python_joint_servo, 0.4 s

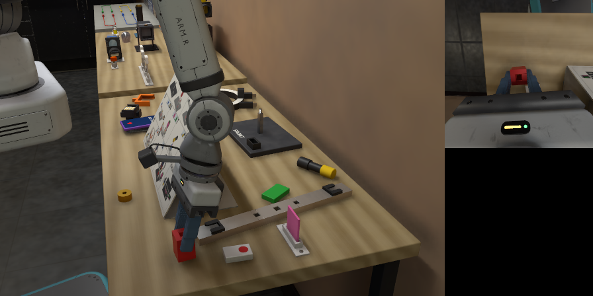R joints 57 54 109 -25 29 -25, 265 -403 754, -26 4 -97, 15 99 -1, 32. Torso joints 543. Base. Camera 31 -961 1220, 44 78 -44, 87 -50 -2
arm.servo_j([1.001, 0.951, 1.906, -0.431, 0.498, -0.445])
arm.gripper.move(0.032)
torso.move(0.543)
base.move(0.000, 0.000, 0.000)

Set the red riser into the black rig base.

arm.gripper.move(0.026)
